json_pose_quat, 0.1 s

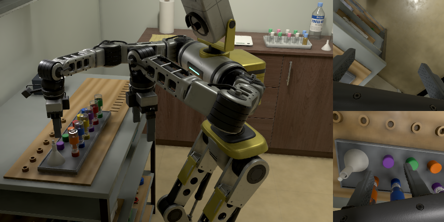R 576 -63 971, 0 -1 -100, -17 -98 1, 52. L 362 179 1060, 0 0 -100, 0 100 0, 110. Base. Camera 687 1117 1607, -35 -82 -45, -92 38 1
{"right": {"position": [0.576, -0.063, 0.971], "rotation": [0.003, 0.996, -0.087, 0.002], "gripper": 0.052}, "left": {"position": [0.362, 0.179, 1.060], "rotation": [0.000, 0.000, -1.000, 0.000], "gripper": 0.110}, "base": [0.000, 0.000, 0.000]}

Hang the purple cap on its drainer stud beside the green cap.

{"right": {"position": [0.575, -0.063, 1.012], "gripper": 0.065}}
